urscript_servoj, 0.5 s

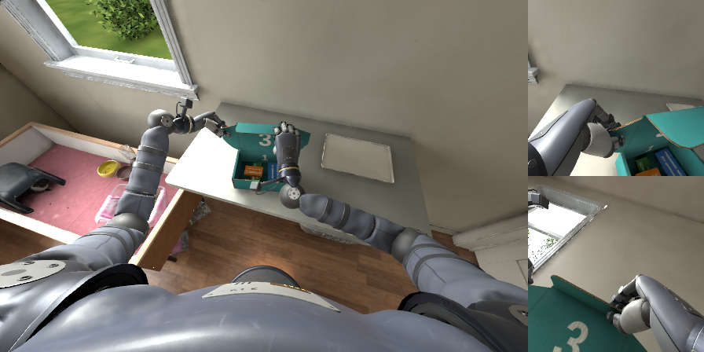R joints 33 24 -71 108 -68 -61 97, 564 1 1076, 92 21 -33, 34 0 94, 5, tips 16 36 124, 21 55 126, 4 56 125, -13 56 123, -27 54 109. L joints 27 26 -7 91 63 -67 25, 616 185 1016, 0 -74 -67, -100 0 0, 0, tips 16 -37 124, 22 -50 126, 4 -51 124, -12 -50 122, -27 -48 110. Torso joints 783. Base. Head 5 56. Camera 120 6 1482, 55 5 -83, 8 -100 0
servoj([0.5749, 0.4272, -1.2333, 1.8863, -1.1811, -1.0704, 1.6988]) # right
rq_move(242) # right
set_thumb([0.016, 0.036, 0.124]) # right
set_index([0.021, 0.055, 0.126]) # right
set_middle([0.004, 0.056, 0.125]) # right
set_ring([-0.013, 0.056, 0.123]) # right
set_little([-0.027, 0.054, 0.109]) # right
servoj([0.4702, 0.4529, -0.1283, 1.5797, 1.0938, -1.1637, 0.4300]) # left
rq_move(255) # left
set_thumb([0.016, -0.037, 0.124]) # left
set_index([0.022, -0.050, 0.126]) # left
set_middle([0.004, -0.051, 0.124]) # left
set_ring([-0.012, -0.050, 0.122]) # left
set_little([-0.027, -0.048, 0.110]) # left
set_torso([0.783])
set_base([0.000, 0.000, 0.0000])
set_head([0.0835, 0.9839])

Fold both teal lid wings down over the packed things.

servoj([0.6785, 0.5706, -1.0318, 2.2343, -0.3305, -1.1936, 1.3642]) # right
rq_move(166) # right
set_thumb([0.015, 0.023, 0.124]) # right
set_index([0.021, 0.071, 0.125]) # right
set_middle([0.004, 0.071, 0.125]) # right
set_ring([-0.013, 0.072, 0.122]) # right
set_little([-0.027, 0.073, 0.109]) # right
servoj([0.4714, 0.4519, -0.1300, 1.5794, 1.0918, -1.1633, 0.4312]) # left
set_thumb([0.017, -0.050, 0.120]) # left
set_index([0.020, -0.043, 0.123]) # left
set_middle([0.004, -0.049, 0.123]) # left
set_ring([-0.012, -0.047, 0.121]) # left
set_base([0.000, 0.000, -0.0003])
set_head([0.0851, 0.9832])
